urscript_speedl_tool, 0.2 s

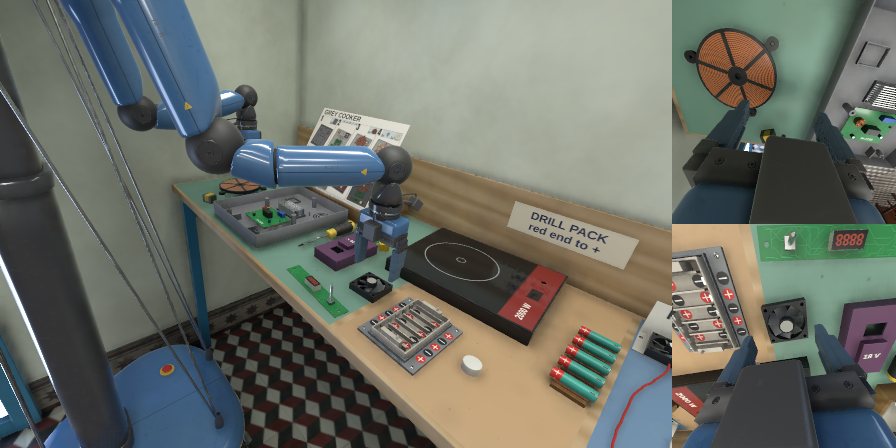R 117 378 601, 0 100 1, -71 -1 70, 84. L -290 323 1134, 0 100 0, 65 0 -76, 94. Base. Camera 1295, 3 43 90, 100 -7 0

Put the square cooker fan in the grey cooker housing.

speedl(in_tool([0.007, 0.013, 0.049, 0.03, 0.03, 0.04]), a=5) # right
rq_move(28) # right
speedl(in_tool([0.000, 0.000, 0.000, 0.00, 0.00, 0.00]), a=5) # left
rq_move(0) # left
set_base([0.000, 0.000, 0.00])
